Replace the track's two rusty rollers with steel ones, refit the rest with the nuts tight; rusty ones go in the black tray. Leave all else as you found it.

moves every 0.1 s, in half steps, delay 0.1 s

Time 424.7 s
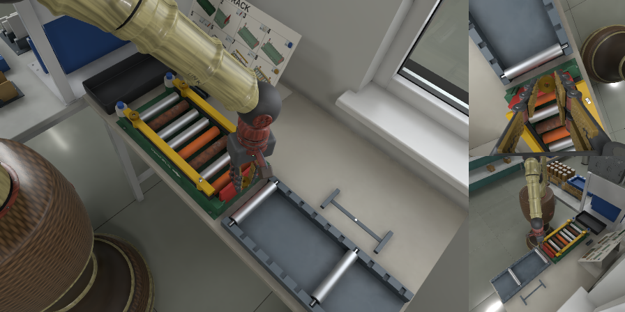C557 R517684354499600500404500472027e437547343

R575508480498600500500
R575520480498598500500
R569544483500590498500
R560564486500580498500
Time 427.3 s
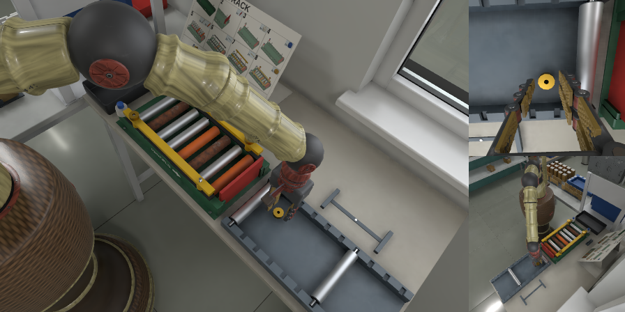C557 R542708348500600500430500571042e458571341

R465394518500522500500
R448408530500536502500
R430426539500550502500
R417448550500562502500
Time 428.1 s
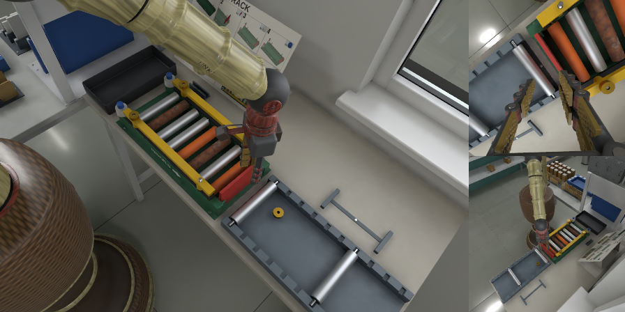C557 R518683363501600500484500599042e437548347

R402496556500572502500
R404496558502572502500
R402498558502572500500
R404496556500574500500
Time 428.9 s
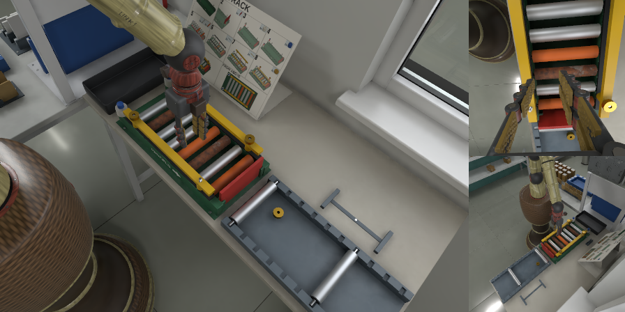C557 R478683387501600500578500563042e414536356

R402496556500572502500
R404496556502572502500
R404498556502572502500
R406498556502572500500
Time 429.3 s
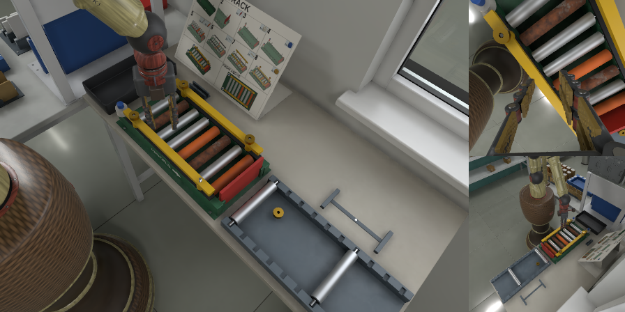C557 R456683400501600500599499510042e401533361

R406498556502572500500
R421504546502560502500
R450516530502540502500
R478520513502520502500
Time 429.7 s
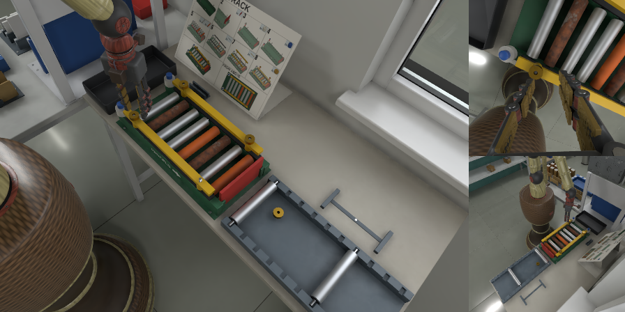C557 R439683410501600500595499468042e395532363

R494512503
R498502498
hold
R500498498500500500500
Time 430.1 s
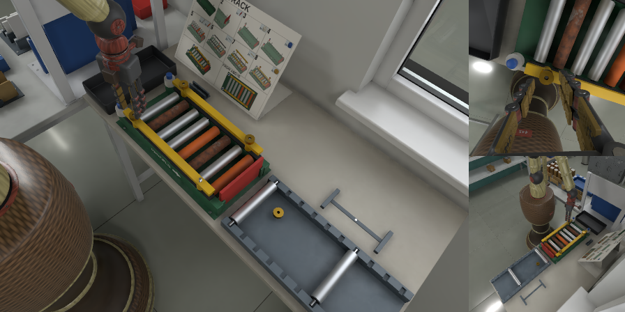C557 R436686413500600500592500460042e396533366

R500498498
hold
hold
hold
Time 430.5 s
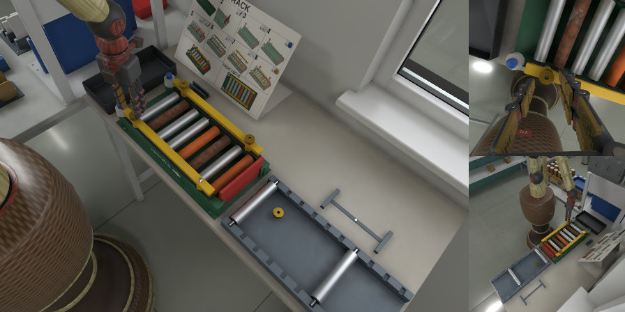C557 R436687413500600500592500460042e396533366

hold
R502496496
hold
hold
hold
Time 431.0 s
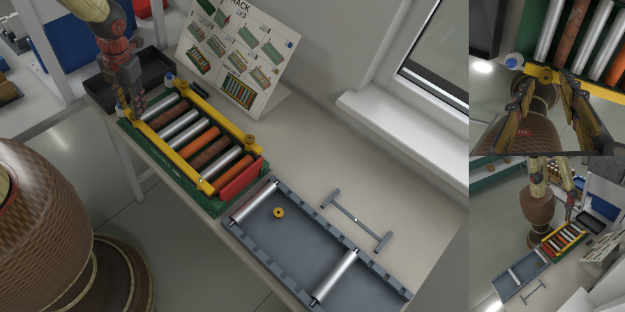C557 R437686412500600500592500460042e396533366

R498514500
R498530502
R500538502
R502534502
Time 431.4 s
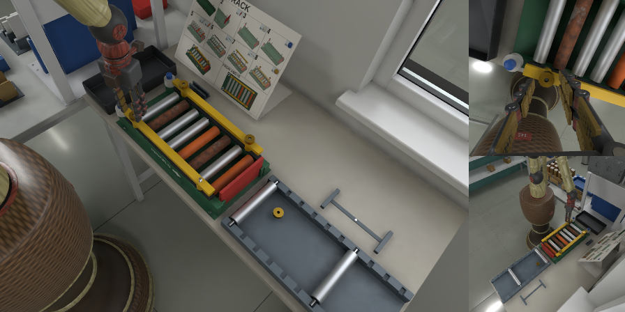C557 R436691413500600500592500460042e398535368

R500520500
hold
hold
hold
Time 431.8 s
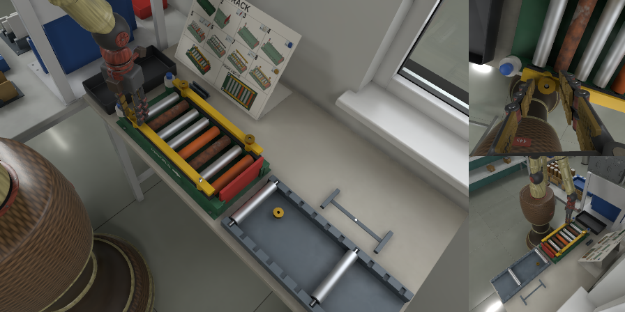C557 R437695413500600500592500460042e400537371

R500498498500500500470
R500498498
hold
hold
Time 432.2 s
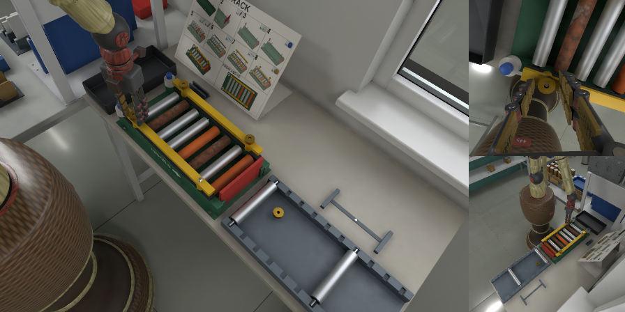C557 R437695413500600500592500460040e400537371

hold
hold
hold
hold
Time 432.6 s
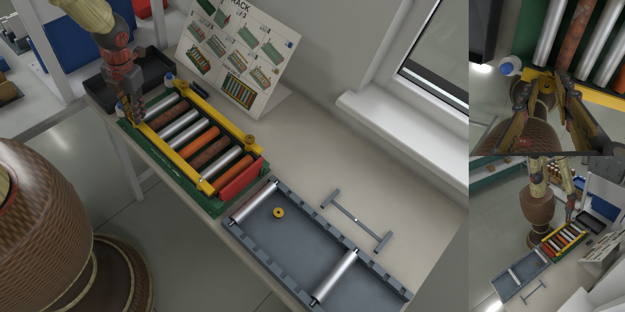C557 R437695413500600500592500460027e400537371

hold
hold
R500496498500494500500
R500496498502456500500
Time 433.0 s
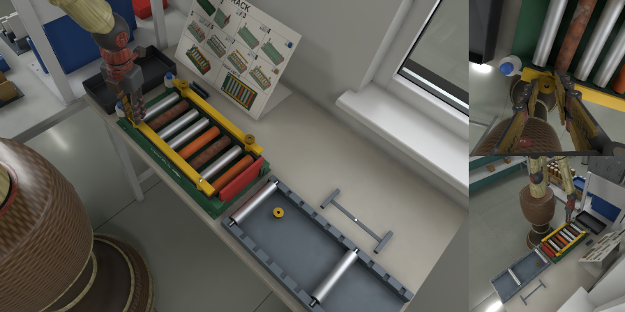C557 R437695413500600500592500460027e400537371

R500496498502412500500
R500496498502390502500
R500496498502386502500
R500496498502386502500
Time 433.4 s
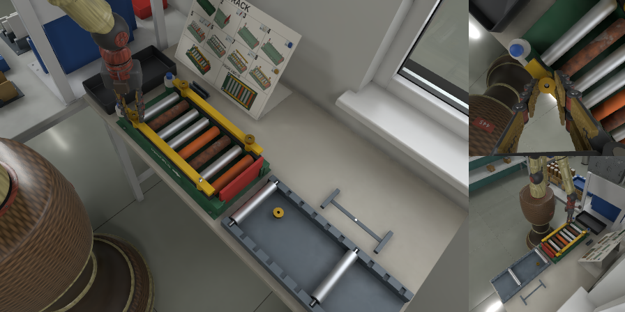C557 R437695413500600500598500519027e400537371

R500496498502386502500
R500496498502386502500
R500494498500386502500
R500494498500386502500
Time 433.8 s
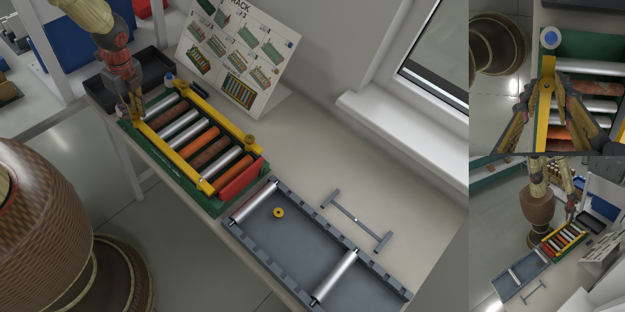C557 R437695413501600500553499585027e400537370

R500494498500386502500
R500494498500386502500
R500494498500384502500
R500494498500384502500
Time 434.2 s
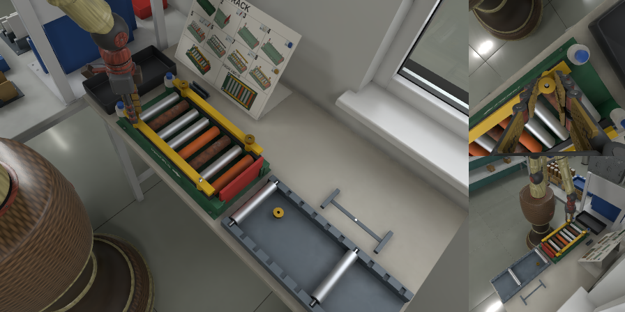C557 R437695413500600500474500597027e400537370

R500494498500386502500
R500494498500386502500
R500494498500386502500
R500492498500386502500
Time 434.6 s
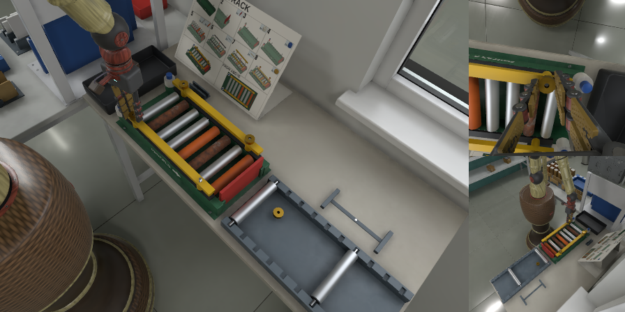C557 R437695413500600500407500537027e400537370

R500492498500386502500
R500492498500386502500
R500492498500386502500
R500492498500386502500
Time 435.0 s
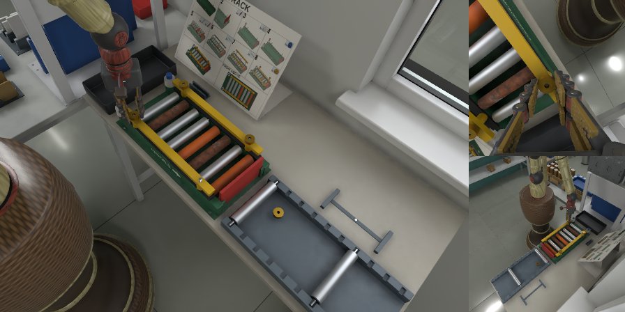C557 R437695413501600500405501467027e399537370

R500492498500386502500
R500492498500386502500
R500492498500386502500
R500492498500386502500
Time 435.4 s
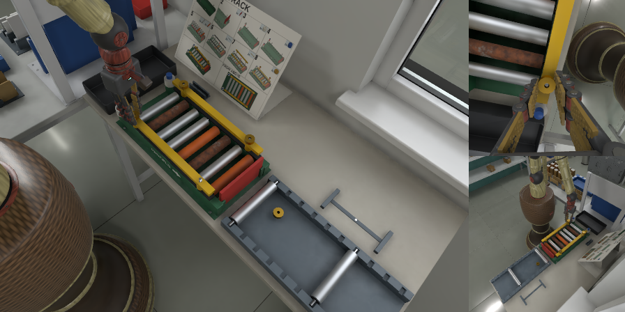C557 R437694413501600500459501409027e399537370

R500492498500384502500
R500490498500384502500
R500490498500394502500
R500490498500432500500
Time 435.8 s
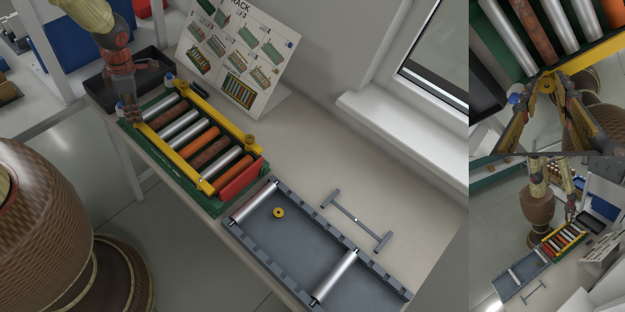C557 R437694413500600500539500408027e400537370

R500490498500472500500
hold
hold
R500490498500502500510
R500490498500504500508
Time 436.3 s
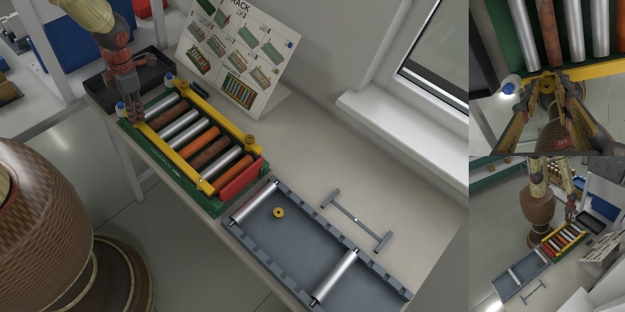C557 R437694413500600500557500418027e400537370

R500490498500512500500
R500492498500528500500
R500492498500564500500
R500492500500600500500
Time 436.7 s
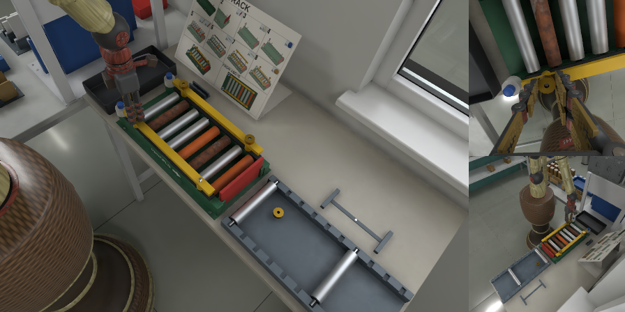C557 R437694413500600500549500413032e400537370

R497498496500618500500
R499500496500622500500
R499500496498622500500
R500500498498622500500
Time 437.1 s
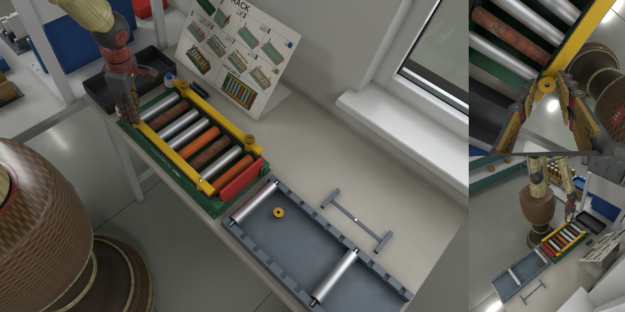C557 R437694413500600501474501403035e399537370

R500498498500622500500
R498498498500622500500
R499498496498622500500
R500498498498622500500
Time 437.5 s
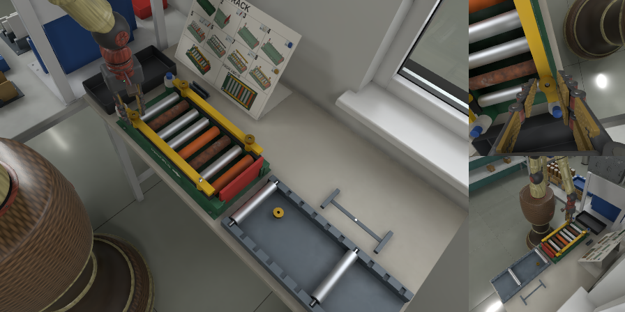C557 R437694413500600500405500468035e400537370

R500498498500622500500
R500498498500622498500
R499496496498622500500
R498496498500622500500
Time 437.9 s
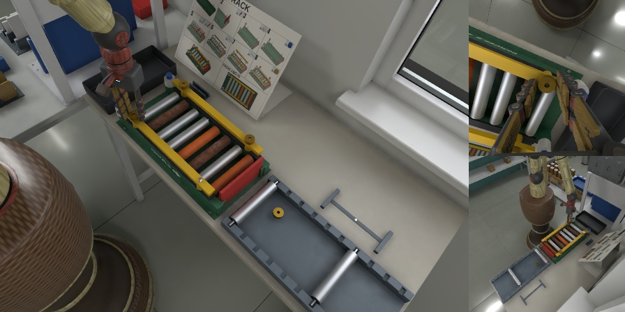C557 R437694413500600500410500543035e400537370

R500498498500622500500
R500498498500622500500
R500498498500622500500
R500498498498622500500
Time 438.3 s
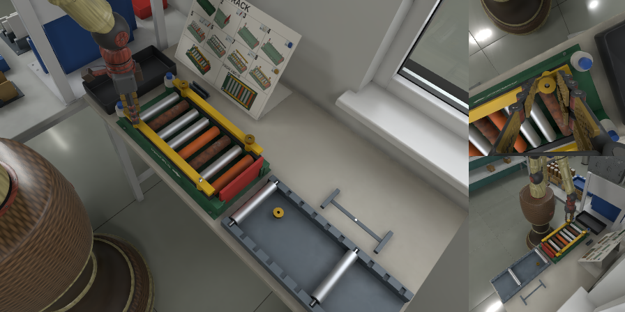C557 R437694413500600500475500597035e400537370

R500498498498622500500
R500496498500622498500
R498496498500622498500
R498496498500622500500
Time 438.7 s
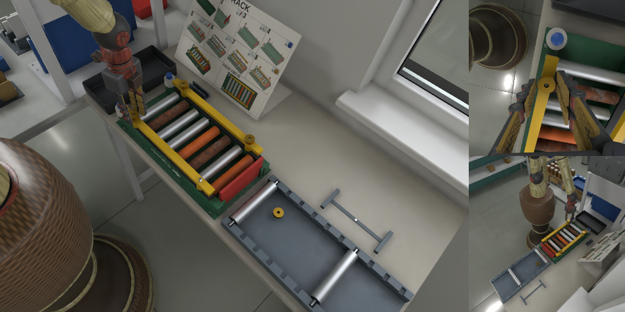C557 R437694413500600500567500574035e400537370

R500498498500622500500
R500498498500622500500
R500498498500622500500
R500498498500614500500
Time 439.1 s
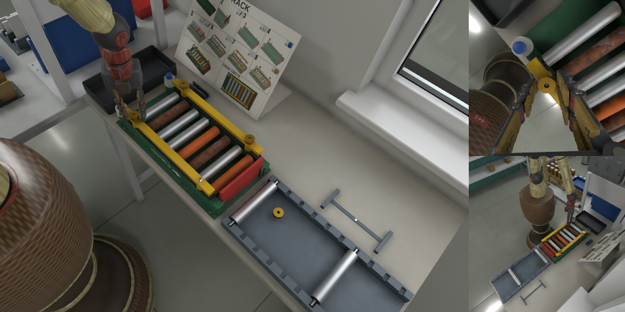C557 R437694413500600500600500507035e400537371

R500498498498574500500
hold
hold
hold
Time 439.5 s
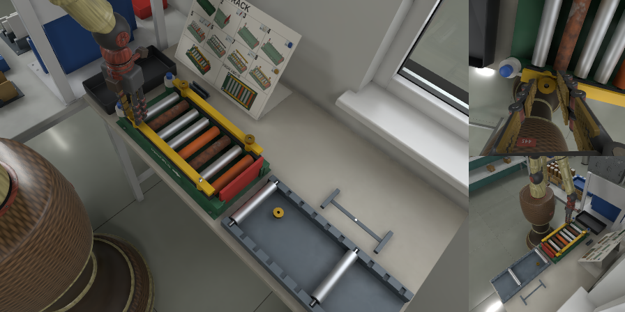C557 R437695413500600500589500454035e400537371

R498496498502498500487
R498496498502496500500
R500496498500488500500
R500498498500474500500
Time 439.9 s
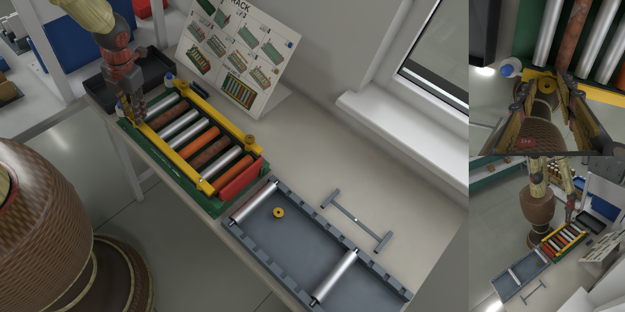C557 R437694413499600500591501458035e400537371

R500498498500436500500
R500496498502400500500
R500496498502382500500
R500496498502380500500
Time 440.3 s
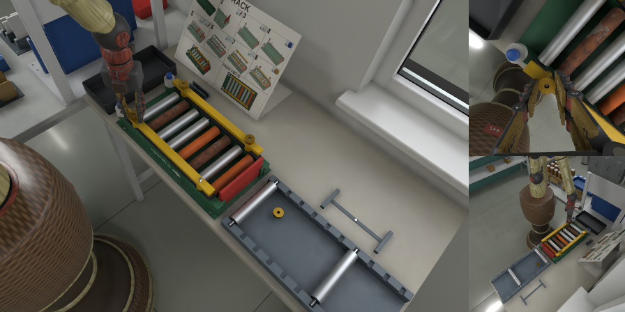C557 R437695413500600500598500517027e400537371

R500494498502378500493
R500494498502378500504
R500494498502378500500
R500494498502378500500
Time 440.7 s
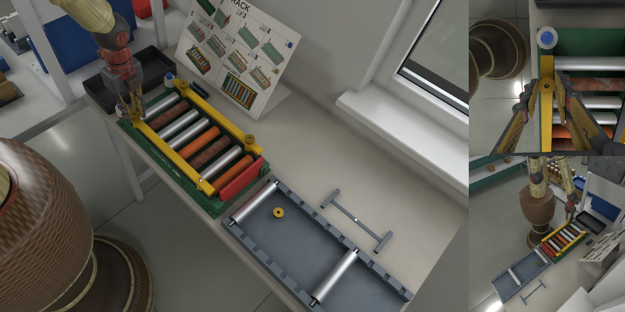C557 R437694413500600500559500581027e400537371

R500494498502378500500
R500494498502378500500
R500494498502378502500
R500494498502378502500
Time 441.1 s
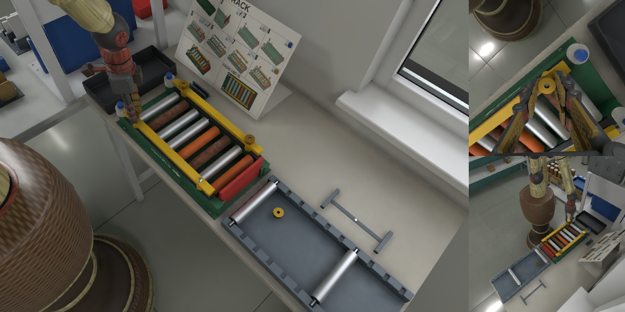C557 R437694413500600500465500594027e400537371

R500492498502378500500
R500492498502376500500
R500492498502376500500
R500492498502378500500
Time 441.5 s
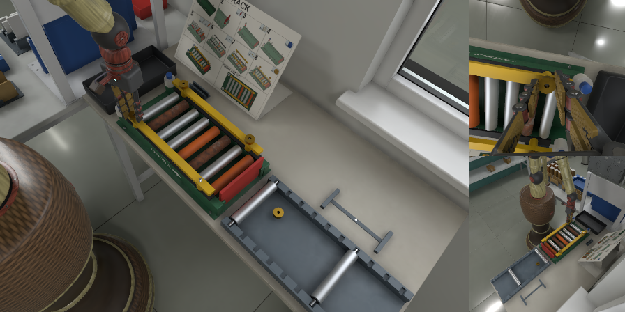C557 R437694413500600500406500533027e400537371

R500492498502378502500
R500492498502378502500
R500492498500378502500
R500492498500378502500
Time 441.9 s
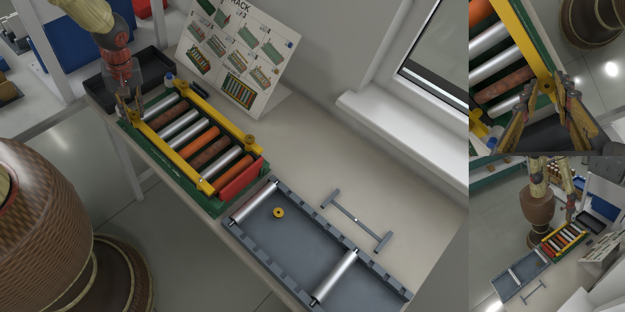C557 R437694413500600500409500458027e400537370

R500492498500378500500
R500490498500378500500
R500490498500378502500
R500490498502378502500
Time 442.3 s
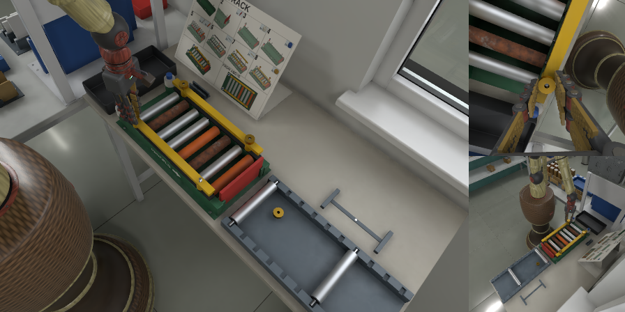C557 R437694413500600500473500404027e400537370

R500490498502378500500
R500490498502386500500
R500490498502426500500
R500490498502470500500
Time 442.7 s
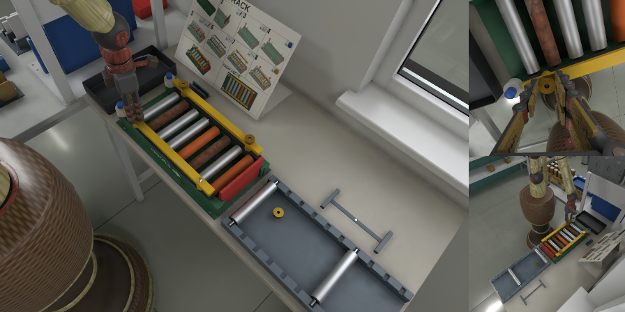C557 R437694413500600500552500415027e400537370

hold
hold
R500490498502502500510
R500490498502504500508
R500490498502512500500
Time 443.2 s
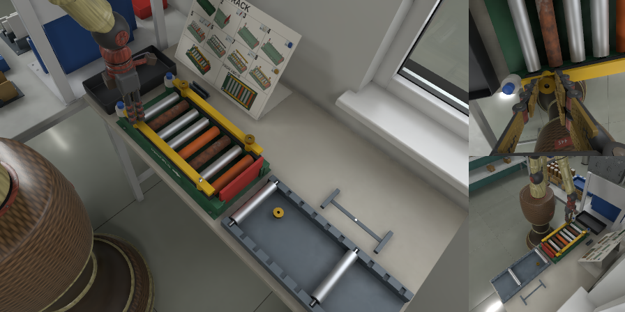C557 R437694413500600500557500418027e400537370

R500490498502528500500
R500490498500564500500
R500490498500600500500
R498494498500618500500
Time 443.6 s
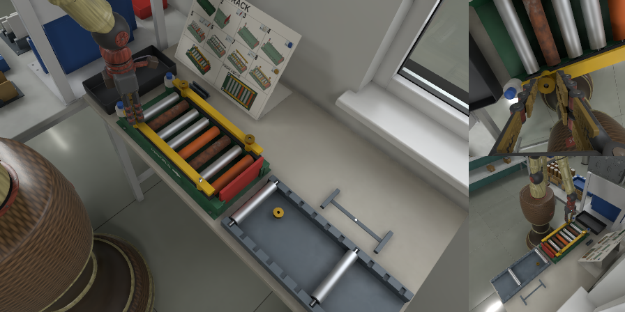C557 R437694413500600500537500407035e400537370

R497500496500622500500
R498500498500622500500
R500500498500622500500
R500500498498622500500
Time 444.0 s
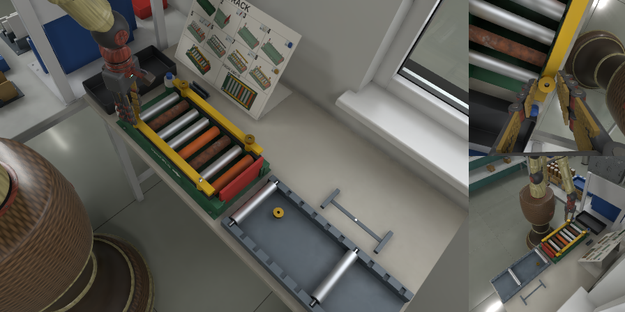C557 R437693413500600501444500417035e400537370

R500498498498622500500
R498496498500622500500
R499496496500622500500
R499498496500622500500
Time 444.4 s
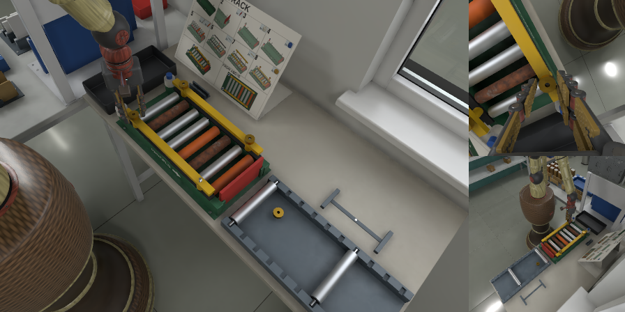C557 R437694413500600500402500479035e400537370

R500498498498622500500
R500498498498622500500
R500498498500622500500
R500498498500622500500
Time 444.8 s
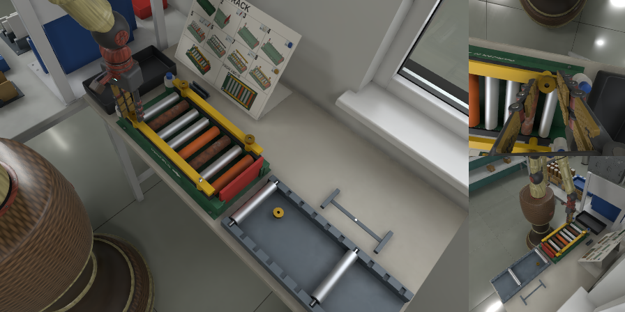C557 R437694413500600500421500562035e400537370

R500496498500622500500
R500496498498622500500
R500498498498622500500
R500498498500622498500
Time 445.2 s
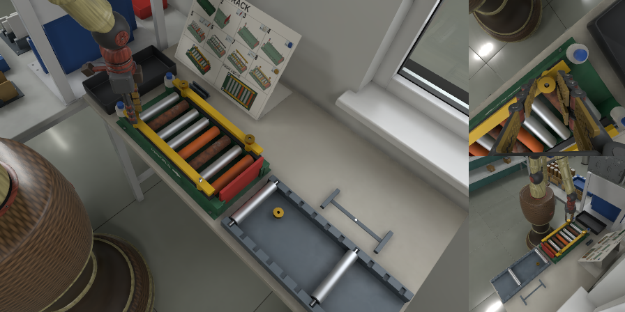C557 R437694413500600500508500600035e400537371

R498498498500622498500
R498496498500622500500
R498498498500622500500
R500498498500622500500
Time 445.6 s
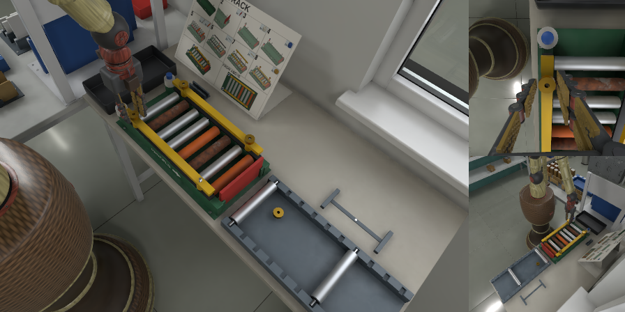C557 R436694413500600500575500566035e400537370

R500498498498622500500
R500496498498622500500
R500498498500614498500
R498498498500572498500
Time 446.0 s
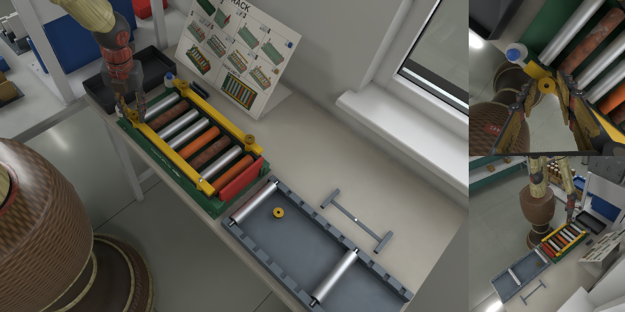C557 R437694413500600500597500475035e400537371

R498498498500528500500
R500496498
hold
R500496498500500500487
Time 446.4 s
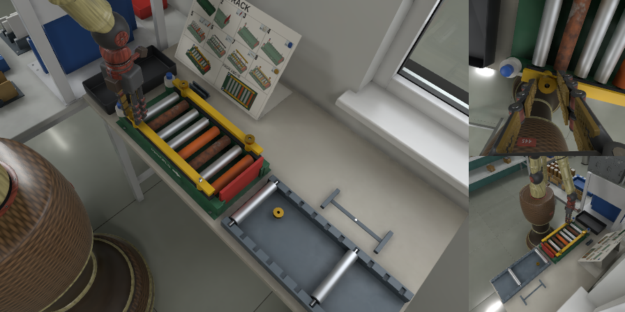C557 R437694413500600500589500454035e400537371

R500498498500498500500
R500498498500496500500
R500498498500488500500
R498496498502474500500
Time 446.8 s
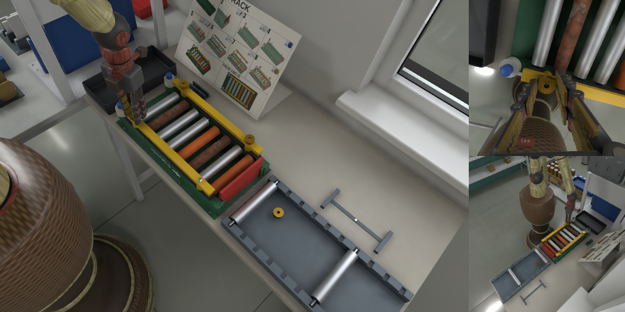C557 R437694413500600500591500458028e400537371

R500496498502436500500
R500496498502400500500
R500494498500382500492
R500494498500378500500
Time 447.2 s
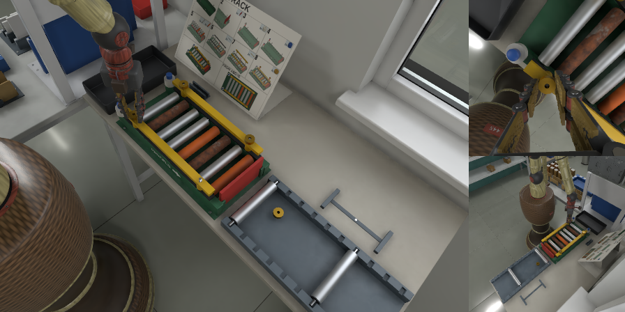C557 R437694413500600500600500507027e400537371

R500494498502378500500
R500494498502378500500
R500494498502378500500
R500494498500378500504
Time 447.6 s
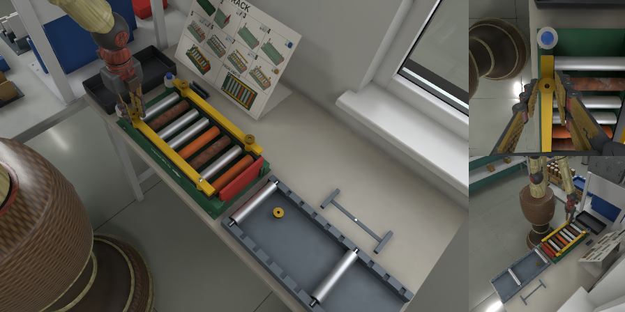C557 R437694413500600500559500581027e400537371

R500494498500378500500
R500494498500376500500
R500492498500376502500
R500492498500378502500
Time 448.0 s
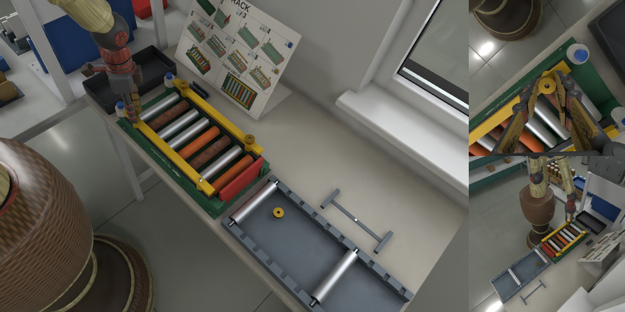C557 R437694413500600500475500597027e400537371

R500492498502378500500
R500492498502378500500
R500492498502378500500
R500492498502378500500
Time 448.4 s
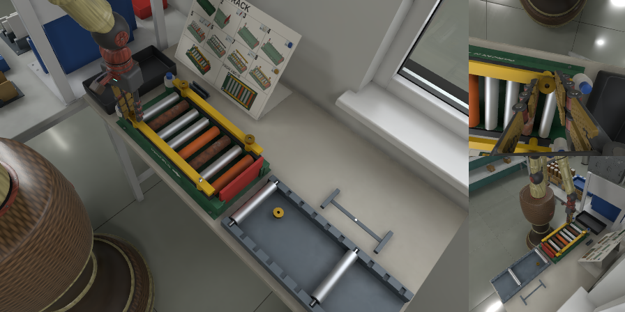C557 R437694413500600500406500533027e400537370

R500492498502378500500
R500492498500378500500
R500490498500378500500
R500490498500378500500
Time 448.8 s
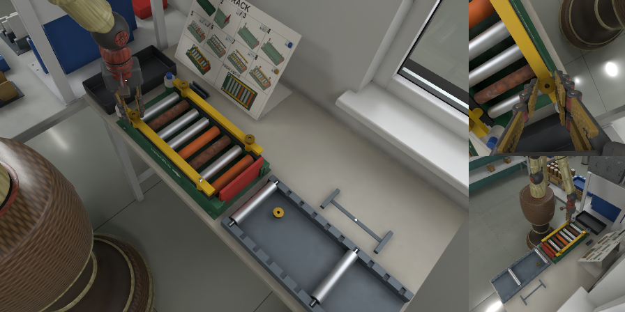C557 R437694413500600500414500449027e400537370

R500490498500378502500
R500490498502378502500
R500490498502378502500
R500490498502376500500
